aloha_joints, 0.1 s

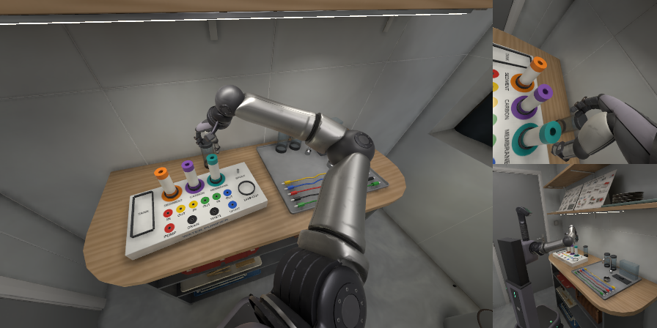R joints 131 72 67 106 -88 -68 20, 510 -254 1068, 1 -3 -100, 97 24 1, 56, tips 13 5 104, 20 73 105, 6 73 105, -8 34 55. Torso joints 735. Base. Head -43 45. Camera 112 -57 1411, 52 -48 -70, -68 -74 0
[2.291, 1.248, 1.170, 1.843, -1.529, -1.182, 0.351, 0.70, 0.013, 0.005, 0.104, 0.020, 0.073, 0.105, 0.006, 0.073, 0.105, -0.008, 0.034, 0.055, 0.735, 0.000, 0.000, 0.000, -0.742, 0.780]

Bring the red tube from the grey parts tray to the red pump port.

[2.298, 1.264, 1.172, 1.857, -1.531, -1.188, 0.351, 0.70, 0.013, 0.005, 0.104, 0.020, 0.073, 0.105, 0.006, 0.074, 0.105, -0.008, 0.034, 0.056, 0.735, -0.019, -0.007, 0.008, -0.741, 0.779]
